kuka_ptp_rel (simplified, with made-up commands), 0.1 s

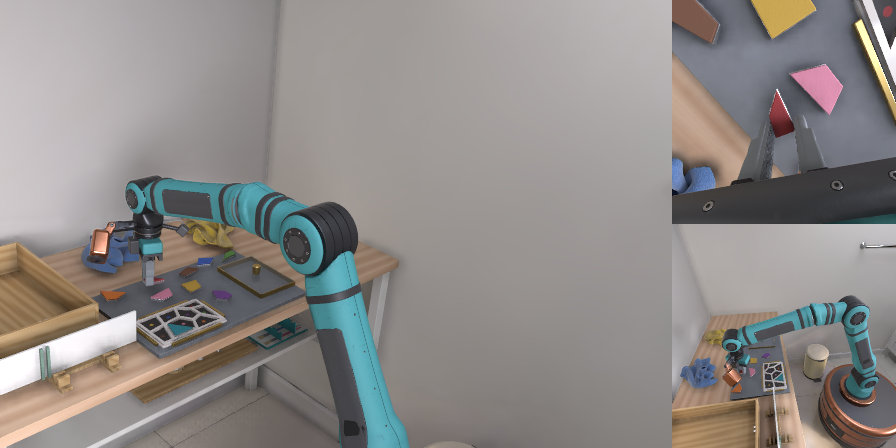R joints -18 22 83 0 75 -68, 830 244 49, 0 0 -100, -100 8 0, 22. Base. Camera -672 705 916, 76 -51 -40, -51 -85 11

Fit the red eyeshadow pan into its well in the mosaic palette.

PTP_REL {A1 0.14, A2 -0.57, A3 0.63, A4 0.10, A5 0.08, A6 7.89}
GRIP(20.3)
